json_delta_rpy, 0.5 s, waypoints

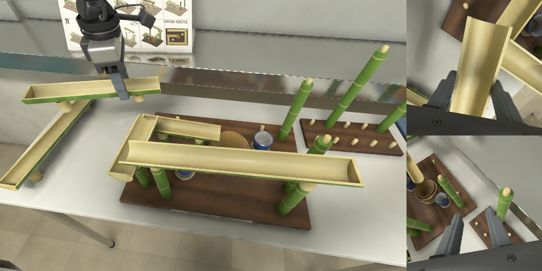R 532 -357 307, 32 64 -70, 89 -45 0, 34. L 465 244 222, 0 1 -100, -94 -34 0, 51. Base. Head 8 52. Camera 115 10 513, 62 8 -78, 14 -99 0

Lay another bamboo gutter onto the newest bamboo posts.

{"right": {"position": {"x": 48.9, "y": -16.5, "z": -12.3}, "rotation": {"roll": -0.1, "pitch": -0.1, "yaw": -11.6}}, "left": {"position": {"x": -21.8, "y": -115.3, "z": 21.9}, "rotation": {"roll": -0.2, "pitch": 0.3, "yaw": -30.0}, "grip": 0.37}, "head": {"pan": -0.1, "tilt": -0.1}}
